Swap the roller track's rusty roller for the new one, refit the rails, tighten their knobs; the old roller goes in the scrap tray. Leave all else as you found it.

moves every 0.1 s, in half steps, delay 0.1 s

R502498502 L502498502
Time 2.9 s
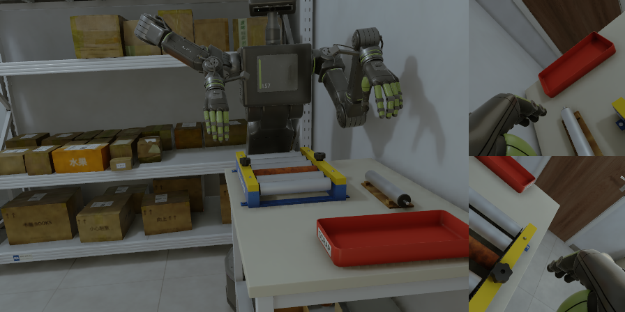C515 R488555518500600501509501400096t515488623i521606624m504606625r487607622l472604602e426469575 L594539493500600500492500600096t515512623i521394624m504394625r487393622l472396602e602551559

B499498504
B498491514
B495482528
B493473542
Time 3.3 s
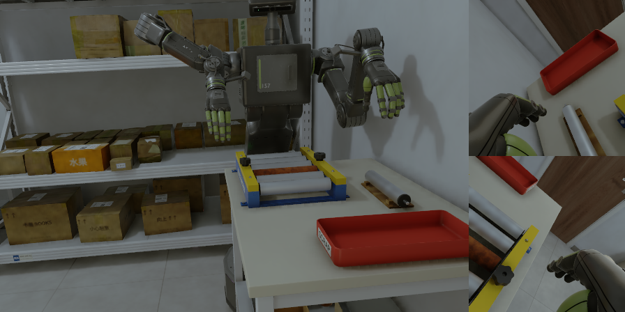C515 R490554516500600501513501401096t515488623i521606624m504606625r487607622l472604602e425469571 L597539496499600501488499599096t515512623i521394624m504394625r487393622l472396602e601551562

B492466553
B491460562
B490456568
B490454573
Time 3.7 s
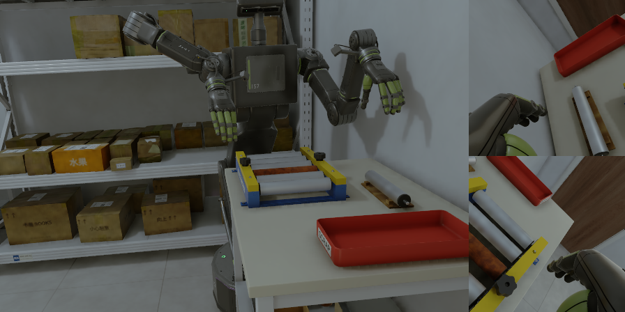C515 R493555511500600501531501405096t515488623i521606624m504606625r487607622l472604602e420469553 L602538510500600500470499595096t515512623i521394624m504394625r487393622l472396602e595551576

B490453575
B491454572
B491458566
B492463559
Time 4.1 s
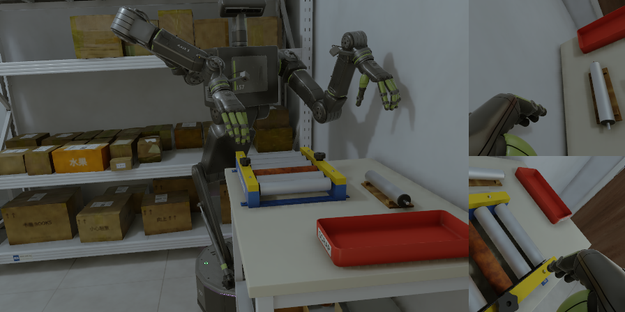C515 R499555505500600501551501414096t515488623i521606624m504606625r487607622l472604602e420469530 L606538528500600500450499587096t515512623i521394624m504394625r487393622l472396602e584551591

B493469549
B494476538
B495485525
B498494511
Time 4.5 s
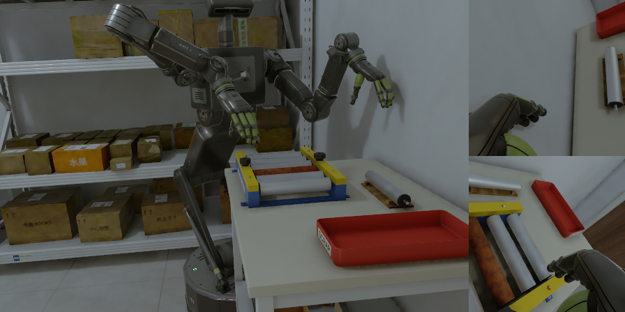C515 R503555502500600501561501420096t515488623i521606624m504606625r487607622l472604602e422469518 L607539538500600500440499580096t515512623i521394624m504394625r487393622l472396602e578551598

R502496505
hold
hold
hold
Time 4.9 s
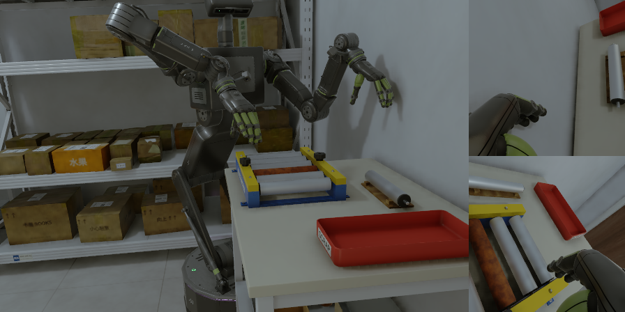C515 R504555503499600501561501421096t515488623i521606624m504606625r487607622l472604602e422469518 L608539539499600500440499580096t515512623i521394624m504394625r487393622l472396602e578551599

hold
hold
hold
hold
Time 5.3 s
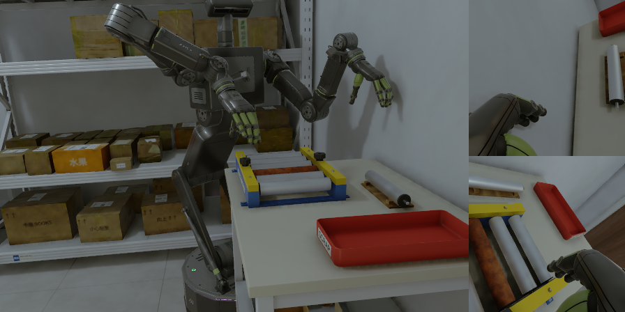C515 R504555503500600501561501421096t515488623i521606624m504606625r487607622l472604602e421469518 L607539538500600500440499580096t515512623i521394624m504394625r487393622l472396602e577551598

hold
R501506503e500508500 L501506503e500508500
R499522502e500524500 L498522504e500524500
R498538504e501540498 L498540504e499540502
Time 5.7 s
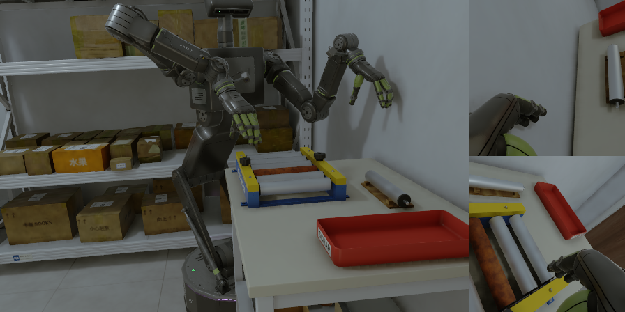C515 R504557503500600501561501421096t515488623i521606624m504606625r487607622l472604602e421472518 L607541539499600500440499580096t515512623i521394624m504394625r487393622l472396602e577553599

R500548504e504546496 L501548503e498546504
R501548503e504546496 L501548503e498546504
R502538501e503540499 L501540503e500542500
R501532503e499538502 L501534503e502538496
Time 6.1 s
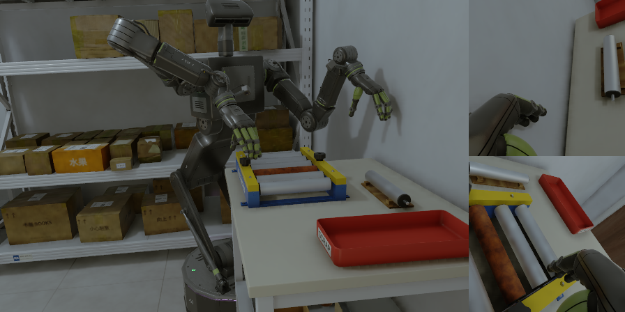C515 R504568503500600501561501421096t515488623i521606624m504606625r487607622l472604602e422482517 L607552539499600500440499580096t515512623i521394624m504394625r487393622l472396602e577563599

R500522504e497530505 L501522503e504528493
hold
hold
hold
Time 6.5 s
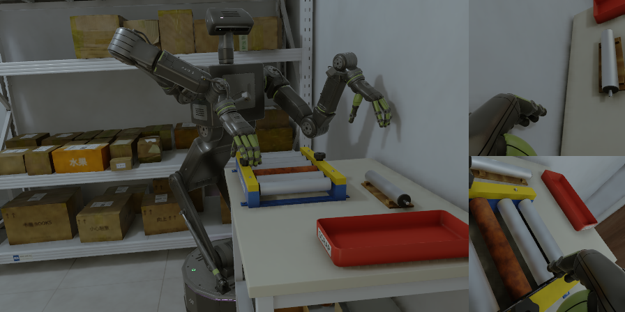C515 R504570503500600501561501421096t515488623i521606624m504606625r487607622l472604602e421485518 L607554539500600500440499580096t515512623i521394624m504394625r487393622l472396602e578567598

hold
hold
R499498502
Li501500500r500505501
Lm501500500r500528499l501515506
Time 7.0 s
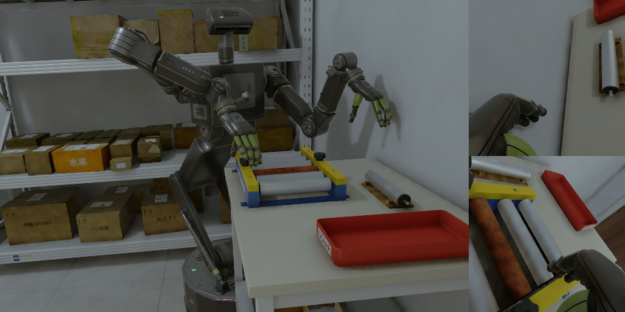C515 R504571503500600501561501421096t515488623i521606624m504606625r487607622l472604602e421485518 L607555538499600500440499580096t515512623i521394624m504394625r487394622l472396602e578567598

Li502500500m502500500r501560478l505546502
Lr502559452l507563478
Lr504534448l506547454
Ll504519457
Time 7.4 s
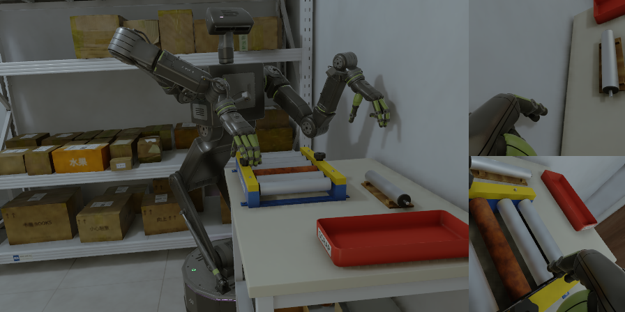C515 R504571503500600501561501421096t515488623i521606624m504606625r487607622l472604602e421485518 L607555538499600500440499580096t515512623i523394624m506394625r490460579l478460583e578567598

Lr500500488l500500479
R501498503 Lr500499497l500498494
Lr500500499l501500498
Ri501500500r500495501 Lr500500499l501500498
Rm501500500r500472499l501485506
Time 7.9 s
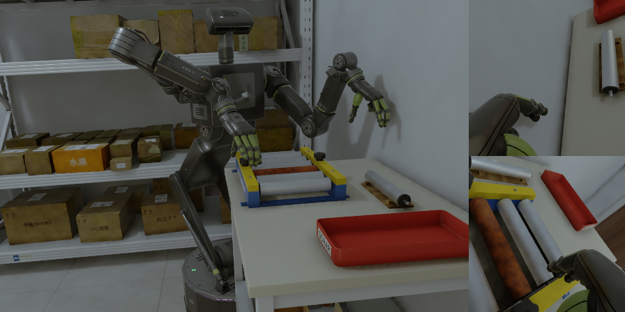C515 R504571503500600501561501421096t515488623i521606624m504606625r487606622l472604602e421485518 L607555538499600500440499580096t515512623i523394624m506394625r490460566l479461560e578567598

Ri502500500m502500500r501440477l505454502
Rr502441452l507437477
Rr505466447l506453454
Rr503492468l504481457
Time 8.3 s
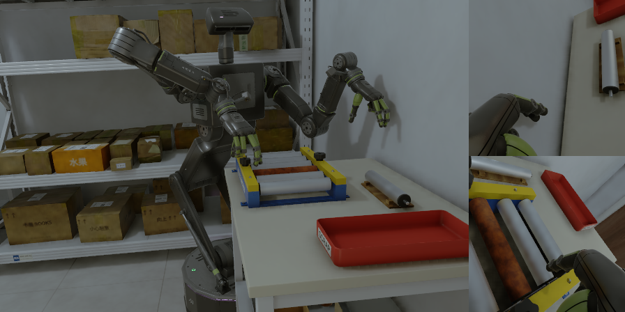C515 R504571503500600501561501421096t515488623i523606624m506606625r490540578l478539583e421485518 L607555538499600500440499580096t515512623i523394624m506394625r490460566l479461560e578567598

Rr500500492l500499479
Rr500500498l501500496
R501490503500496500500t500509501i501488501m500491500r499501498l501501498 L492500498t500491501i501512501m500509500
R500470504500490500500t500512501i501485501m500488500 L470504485500504500500t500488501i501515501m500512500e504502504
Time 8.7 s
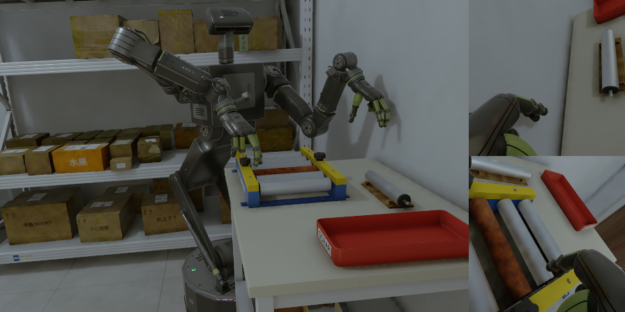C515 R504570503499600501562501421096t515490624i523602625m506604625r490540568l479538562e421485518 L607555538499600500439499580096t515510624i523398625m506396625r490460566l479461560e577567598

R499460511498482499500t500513501i500487500m500488500l500501498 L446508473500506500500t500487501i500513500m500512500e512500511
R502474523498478499500t500512500i500489500m500488500 L429512462498508499500t500488500i500511500m500512500e513496509
R503498530500478500500t500513500i500489500m500488500 L420514455498510499500t500487500i500511500m500512500e510492503
R504524524500480500500t500511500i500495500m500488500 L418516454500510500500t500489500i500505500m500512500e511486496
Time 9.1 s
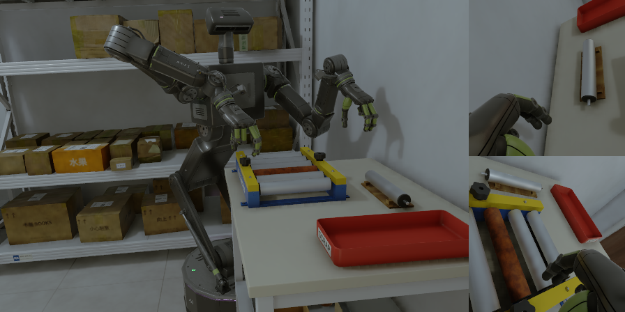C515 R504566506500600501573500431065t515507624i524584625m506588625r490540566l479539560e417484521 L592558530500600500444500583064t515493624i524416625m506412625r490460566l479461560e580566600

R503538513500484500500t500505500i500496500m501495500 L418516454499508502500t500495500i500504500m501505500e511480492
R499544506500488500500t500501500m501500500 L418516454499508502500t500499500m501500500e511476488
R500534504498492499500t500507500i500494500m500497500r500500498l500500499 L420516455499510502500t500493500i500506500m500503500r500500499l500500499e510472485
R500516504t500501500i500499500m500498500r500500499 L422520459499510502500t500499500i500501500m500502500r500499500e506470483
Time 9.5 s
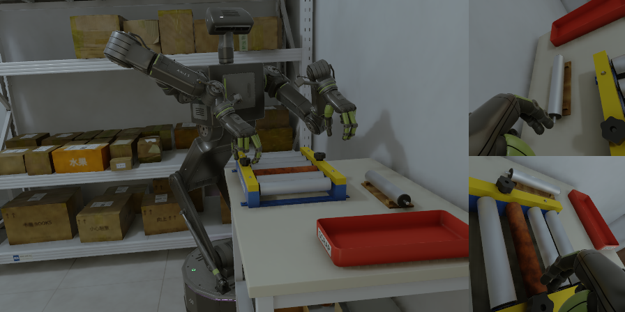C515 R504574508500600500579500439053t515513624i524580625m507582625r490540566l479539560e418489518 L574562520500600501450499587053t515487624i524420625m507418625r490460566l479461560e582561597

Rt500508499i500496499m500494499r500500498l500500499 L433524464497510501500t500492499i500504499m500506499r500500499l500500499e506472487
R501496503500500500500t500498500i500502500m500500499r500500501l501500500 L454532477497512501500t500502500i500498500m500500499r500500501l500500501e510484498
R501498503m500501500 L475542487500514500500m500499500l500500501e515496510
L490544497500514500500e516504517
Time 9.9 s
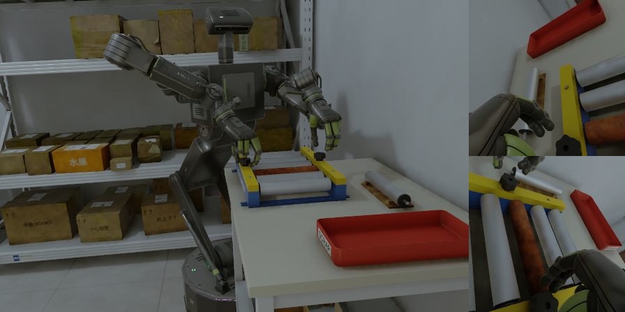C515 R504575508500600500579500439049t515515624i524579625m506580625r490540566l479539559e418489518 L563569514500600501458500591049t515485624i524421625m506421625r490460566l478461560e584557596

L499536502497510501500e512510517
L501518503497506501500
hold
L501498503500500500500
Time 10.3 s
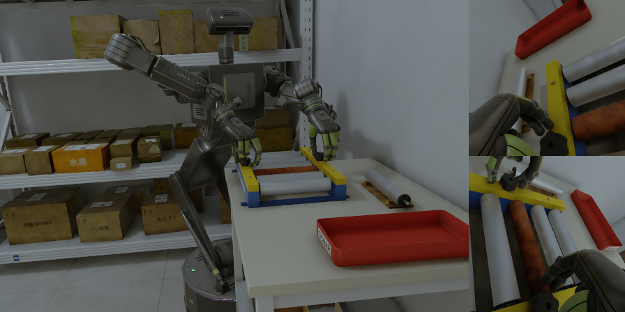C515 R504575508500600500579500439052t515514624i524580625m506580625r490540566l479539559e418489518 L563575513500600500462500593052t515486624i524420625m506420625r490460566l478461560e586558599

L501498503
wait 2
R503496504 L502494505
hold
R500496504
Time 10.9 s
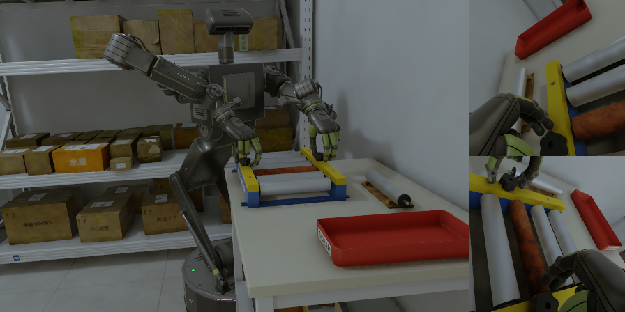C515 R504574508500600500579500439052t515514624i524580625m506580625r490540566l479539559e418489518 L563574514500600500462500592052t515486624i524420625m506420625r490460566l478461560e586558599

hold
hold
R499496502t500504500i500496500m500497500 L497496501t500496500i500504500m500503500
R500494500t500512500i500488500m500488500 L495496497t500488500i500512500m500512500
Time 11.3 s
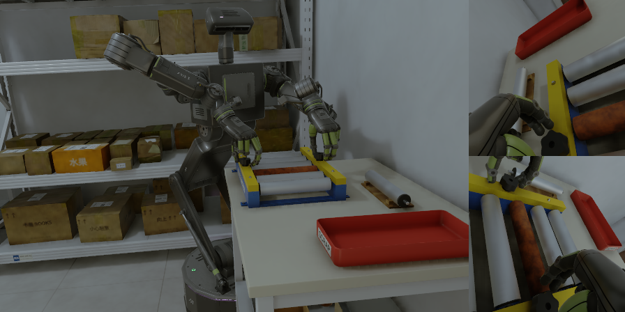C515 R504574508500600500579500439052t515514624i524580625m506580625r490540566l479539559e418489518 L563574514500600500462500592051t515486624i524420625m506420625r490460566l478461560e586558599

R500494500t500512500i500488500m500488500 L494496495t500488500i500512500
R499494502t500511500i500487500m500488500 L496496496t500489500i500513500m500512500
Rt500500499i500497500m500498500 Lt500496500i500506500m500510500
Rt501509497i499498498m500497498r500500499l500500499 Lt501501500i500500499m500505500
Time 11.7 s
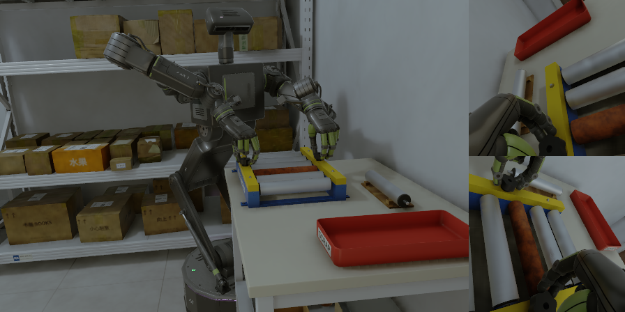C515 R504574508500600500579500439030t515523625i524567626m506569626r490540566l479539559e417488518 L562574513500600500462500592030t514478625i524432626m506433626r490460566l478461560e585558597

Rt502524492i498492496m499491495r500500497l500500498 Lt502485496i499507497m500505497r500500499l501500499
R501496503500496500500t503536487i498485495m499485493l500500497 L498498504500498500500t503470491i498514496m499510495r500500497l501500497
R501496503500480500500t503534488r500500497 L498498504500480500500t503468489i498514496m499511494
R502496501499462502500t503534487i498484495m500484494r500500497l501501498 L499496502499462502500t504472491m499511495r500500497l501500497e494480481
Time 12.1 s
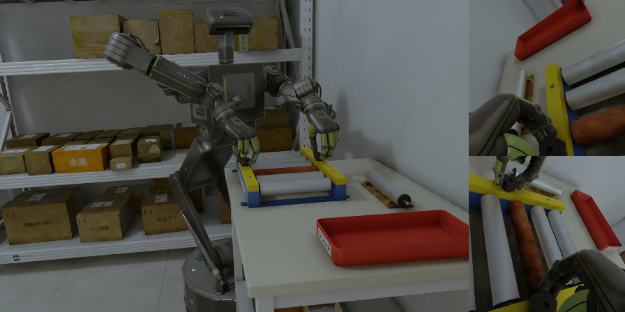C515 R504574508500600500581500441027t515525624i524567624m506568624r490540563l479539557e417488519 L562574513500600500460500592028t514476624i524434625m506434625r490460564l479461558e584558597

R501496503499452502500l501501498 L499496502499452502500t505470490i497515496m500513495r500500497l501500497e498466477
R501496503500450500500r500500497l501501498e543432522 L499496502498450499500t507467488i497517495m500516494e497460474
R502496501498458499500l500500498e538448514 L499496502500456500500t507463486i497519494m500517493r500500497l500500498e493464474
R503496499496468498500r500501497l500500498e499502497 L499496502500466500500t508463485r500500497l500500498e491472478
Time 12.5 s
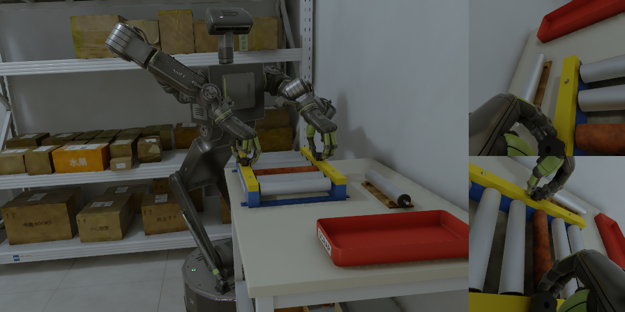C515 R504574508499600501596501472027t516525624i524567625m506568624r490540560l479540554e423478522 L562574513500600500431500573027t512476624i524434625m506433625r490460561l479461555e583551592

R503496499498472499500 L499496502500470500500l500500498e491476482
R503496499500472500500r500501498l500501498 L497496501500472500500r500499497l500499498e491476482
R503496499500472500500 L500496500500474500500e491476482
R502496501500472500500 L500496500499474502500t508465486m499518492l500499499e488478483
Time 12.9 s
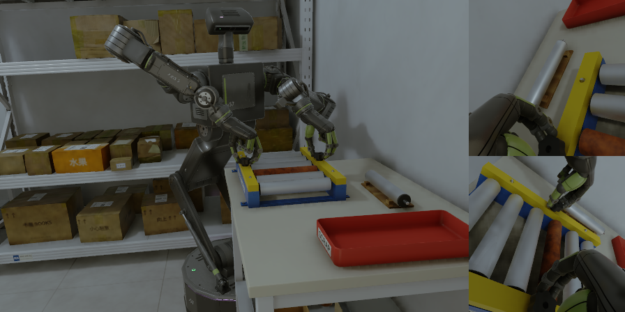C515 R504574508499600500600501493027t517525624i524566625m506567624r490541558l479541552e416489519 L562574513501600500417500556027t512475624i524434625m507433625r490460558l479460552e582546589

R502498501500472500500t500535486r500501499l500501499 L499496502499472502500e487478482
R502498501500466500500 L497496501500466500500t508466487i497518494m499517493r499499499l500499499e480472477
R500498500498446499500 L498498499500448500500e470456467
R500498500500426500500t499535486r499501499 L496498498499428502500e458434459
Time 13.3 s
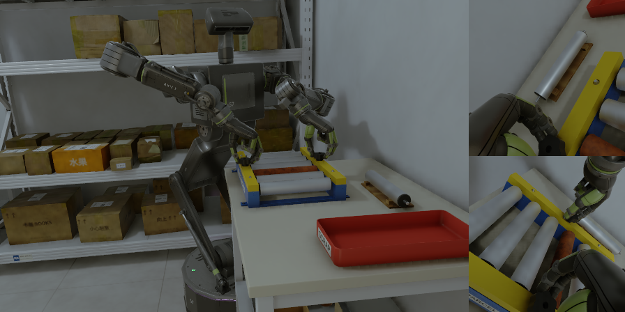C515 R504574508499600500598501518027t517525624i524566625m506567624r490542556l478542551e414498516 L562574513501600500406501534027t513475624i524434626m507433625r490459557l478459551e578539584

R503500499500414500500 L496498498499414502500r500498499e445414454
R503500499499406502500e569504470 L498498499501406503500e424412455
R502498501500422500500 L498496499499422502500t509467488e429440464
R503500499500460500500 L498496499497462501500
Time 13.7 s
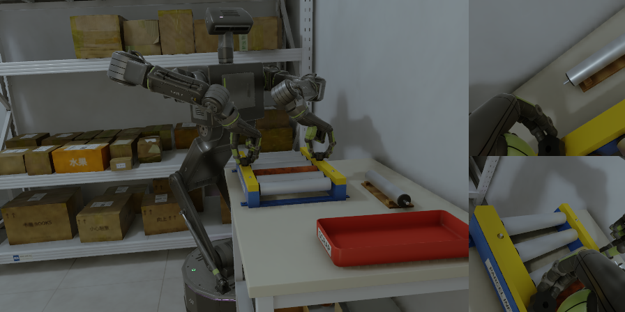C515 R504573508500600500569500573027t517525624i524566625m506567624r490543556l478542551e425500510 L562574513501600501404501471027t513475624i524433626m506433625r490457556l478459551e565524575

R502500501500488500500
R502498501
hold
Rt498518495i499492498m500492497 Lt504483496i498509498m499509497
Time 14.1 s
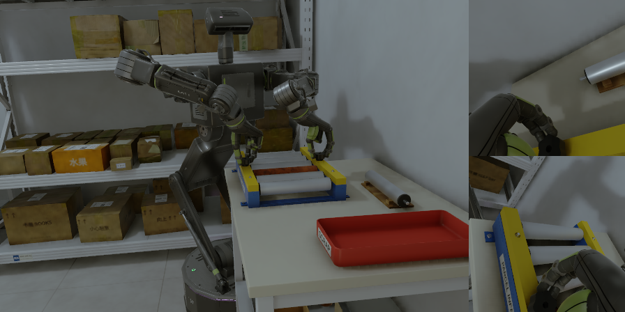C515 R504573508500600500561500579027t517525624i524566625m506567624r490543556l478542551e426501510 L562574513501600500408501462027t514475624i524433626m506433625r490457556l478459551e564523575

R504500502t500499500i500499500m500499500 L500498500499500502500t499500500i500501500m500501500
R508500506t500498500i500502500m500502500 L505498503t500502500i500498500m500498500
R511500514t500497500i500504500m500504500 L514498507t501504500i500496500m501496500
R522500518t498492499i500512500m500511500r500499502l500499501 L528498503499502502500t502509499i500490499m500490499r500501502l500501501
R543498517500502500500t496487499i500516501m500515501r501497503l501498505 L545498491500504500500t503516499i500484500m500484500r500504503l501503503
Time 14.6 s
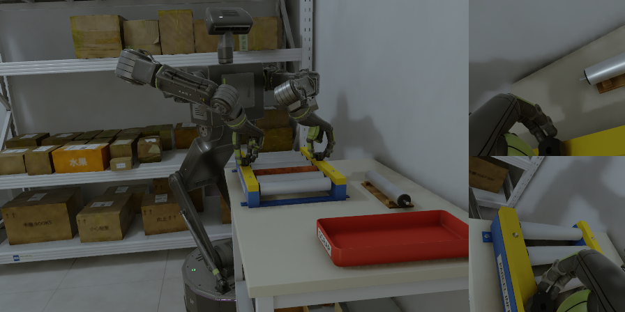C515 R506574509500600500561500579038t519517625i524569625m506570624r490543556l478542551e428500509 L564574513500600500407500462037t512482625i524430626m506430626r490457556l478459551e567523576

R550498521500506500500t495491499r500498506l500499503 L554496491500504500500t504512499r500501505l501502505
R543498530t495498499r500499504l501498505 L554496505500504500500t504506499m500493500r500501504l500501503e522490509
R524498541500504500500t497502500m500503500l501499504 L540498522500506500500t502501500i499498500r500499505l500500502e540492518
R501496547500506500500t499503501r500500502l501499504 L522496540500506500500t500497500r500501505l500499503e552498526
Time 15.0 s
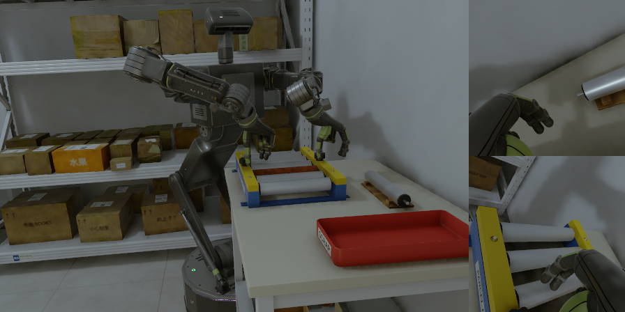C515 R515574513500600500563500577065t513504623i524584626m506583625r490540561l478540556e435498508 L574574512500600500406500465067t518498623i524416626m506416626r490459561l478461555e572522578

R478496540500506500500t502504501r500500502l500500502e478490509 L500496545500506500500t497495501e546502525
R459498528502506501500t506504501r500500502l500500502 L478496543500506500500t493494501r500500502l500500503e530496515
R451500509502506501500t510501501r500500502 L459498528502508501500r500500501e507490504
R452502485501506503500t512495501r500500502e475506505 L445500506502510501500t488505500e483490489
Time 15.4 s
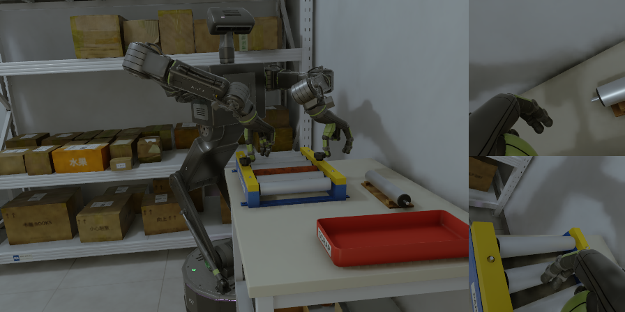C515 R512573520501600500566500575053t507517623i524584626m506585625r490540564l478539559e428496510 L575573520501600499406500467054t525484624i523415626m506416625r490460565l478461559e579520582

R465504462501506503500t510488501r500500502e479516503 L447502480502510501500t487510500l501500501e463496479
R486506448500508500500t505484501e495520497 L461504458502508501500t492516500e452500476
R512504450500506500500t497483500 L488502449502506501500t498516500
R536502464500506500500t494487500 L516500454500506500500t505511500
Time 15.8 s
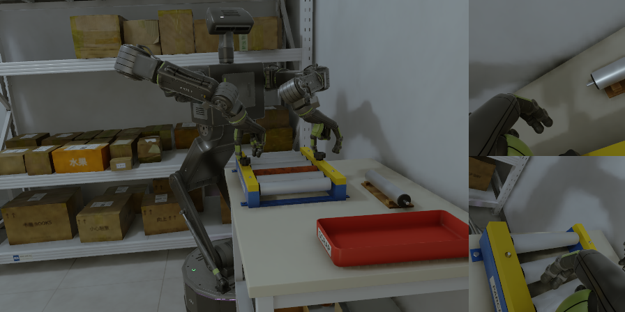C515 R507573514500600500570500572059t526511625i524584626m506585625r490540566l479539560e427498510 L566573516500600500404500473060t506491624i523415626m506416625r490460566l479461560e571520578

R547498492500504500500t490494499 L537500476500506500500t506505500
R545496518500504500500t492500500 L545498500497506501500t506498501
R528494539500504500500t493505500 L538494522497504501500t505494501
R507494548500506500500t496508500 L526494538498504499500t502491501
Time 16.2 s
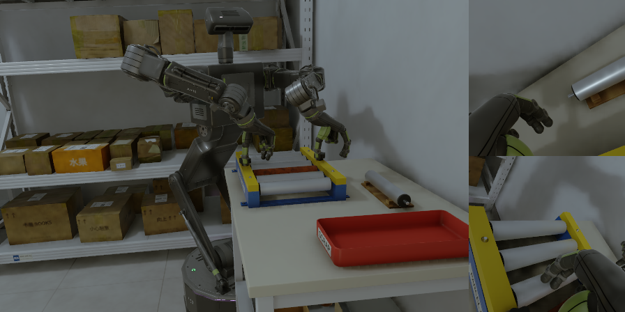C515 R515573512500600500572500569071t514499624i524584626m506585625r490540566l479539560e434497509 L574574510500600500403500477070t516500624i523415626m506416625r490460566l479461560e574519579

R484496546500506500500t501509501 L506494546500506500500t497489500e542488523
R463498533500506500500t506508501 L484496546500508500500t492491500e532484521
R453500514499506502500t511504501 L462498535500508500500t490497500
R449502490501506503500t512497501 L447500511502508501500t489503500
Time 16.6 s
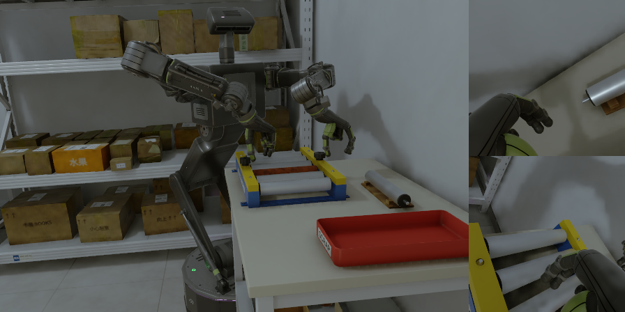C515 R513573519501600500574500567053t506517623i524584626m506585625r490540566l479539560e428495511 L576573518500600499402500479052t520483624i523415626m506416625r490460566l479461560e581517583

R461502467502508501500t511490501 L449502485502508501500t492508500
R483504449500508500500t505486501 L461502462502508501500t496512500
R508504448500506500500t498484501 L485502454500506500500t501512500
R532502463500504500500t495486500 L511500456500504500500t506509501
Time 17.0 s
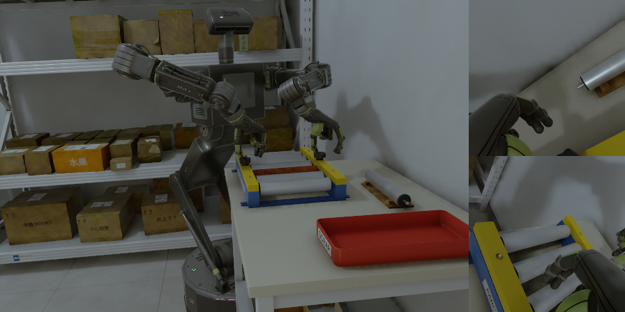C515 R507573513500600500578500563057t528513624i524584626m506585625r490540566l479539560e425497511 L567573515500600500401500485059t505489623i523415626m506416625r490460566l479461560e574518579

R546500485500504500500t489494500 L533500470500504500500t508503501
R547498513500504500500t489501500 L545498491500506500500t507499501
R532496534500506500500t491506500 L541496516t505496500
R512494548t495509500 L529494535498504499500t503494500
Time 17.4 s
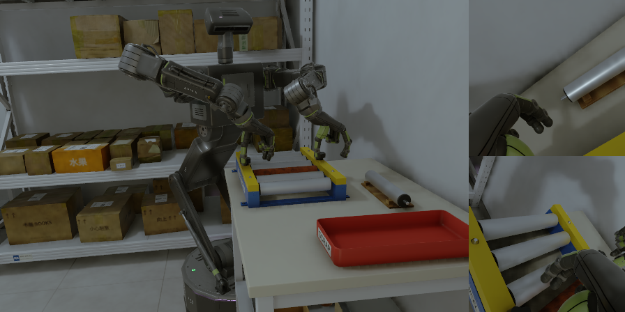C515 R516573510500600500580500560071t514499624i524584626m506585625r490540566l479539560e432496509 L573573509500600501401500489068t516498624i523415626m506416625r490460566l479461560e575518579

R489494548500504500500t501510500e487486509 L509494545498506499500t499492500e543484526
R468496537500506500500t506509501e469490513 L487496547500508500500t493493500e532480521
R453500517500508500500t510504501 L466498537502508501500t492498500
R449502494502508501500t511497501 L449500517502508501500t489504500
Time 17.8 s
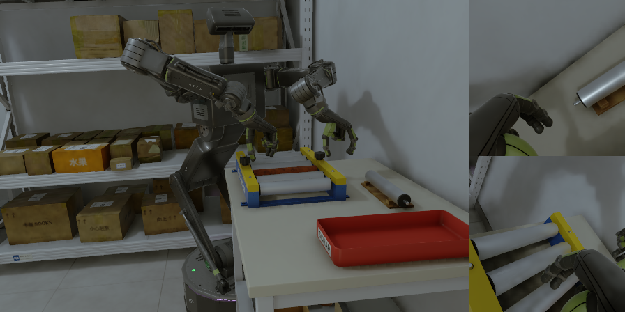C515 R514572518500600500582500558052t507517623i524584626m506585625r490540566l479539560e427493512 L576573517500600500400500491053t522484624i523415626m506416625r490460566l479461560e582515584

R459504470502506501500t509491501 L446500491500508500500t491509500
R477504452500506500500t504486501 L454502468502508501500t494514501
R501504449500506500500t497484501 L476502454502506501500t501515501
R527504455500506500500t493484501 L502502452499506502500t507511501
